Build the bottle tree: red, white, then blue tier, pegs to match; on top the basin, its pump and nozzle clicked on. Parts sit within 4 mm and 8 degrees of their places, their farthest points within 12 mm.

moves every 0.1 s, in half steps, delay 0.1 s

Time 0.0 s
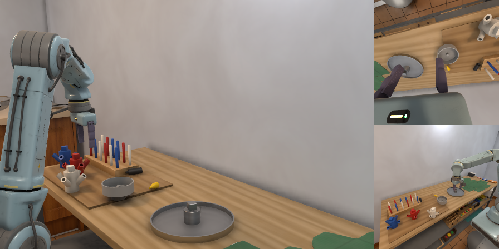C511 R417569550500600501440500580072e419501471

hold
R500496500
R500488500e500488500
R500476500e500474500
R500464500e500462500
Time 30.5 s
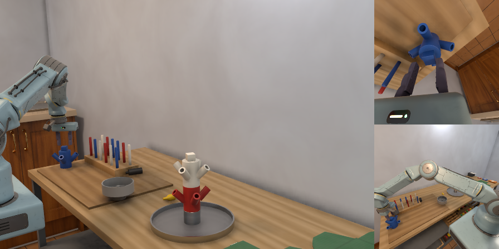C511 R360602671500600501400500500037e380519598

R503520500
R503510500
hold
hold
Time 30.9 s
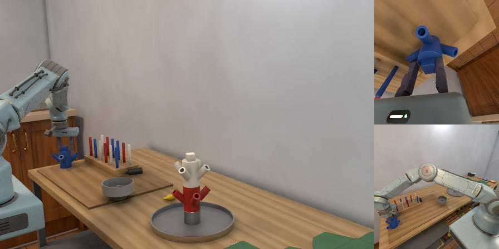C511 R360606671500600501400500500037e381521599

R500498500500500500463
hold
R500500500
hold
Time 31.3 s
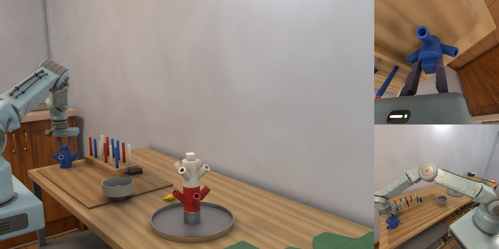C511 R361606671500600501400500500025e381521599

hold
hold
hold
hold
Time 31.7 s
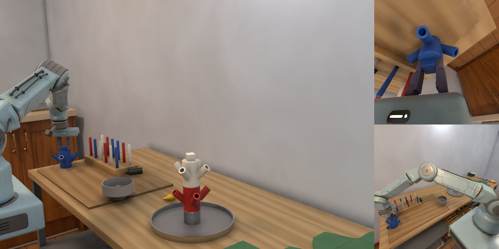C511 R361606671500600501400500500023e381521599

hold
hold
R499502501
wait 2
R499486499e507492496
R497468494e509480492
R496444476
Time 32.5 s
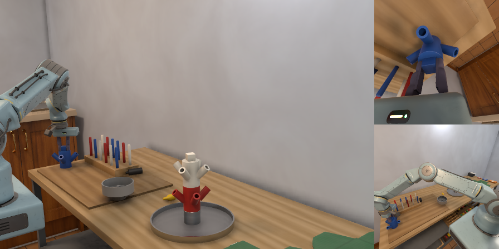C511 R360606671500600500400500500023e381521599

R494430453500498500500
R492424431
R493422412499498499500
R498424402499496499500
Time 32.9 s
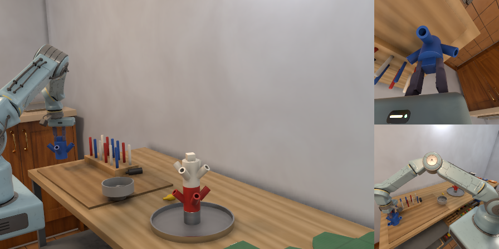C511 R359592661500600501400500499023e384506591

R503430400
R511436396499496501500e524416416
R515438394e523422411
R522440396499496499500e515424406
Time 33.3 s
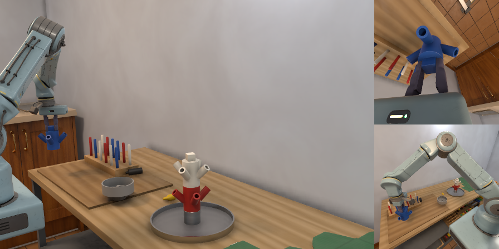C511 R359576639500600501400500496023e388485574

R526444394499496499500
R533448393500494500500
R538450395
R540454400497496500500
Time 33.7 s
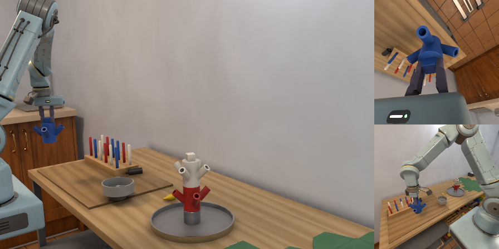C511 R365564616500600501400500493023e390468551

R541460407497494500500
R549464409e443456397
R553464408500496500500e409460402
R557464409500494500500e390468414
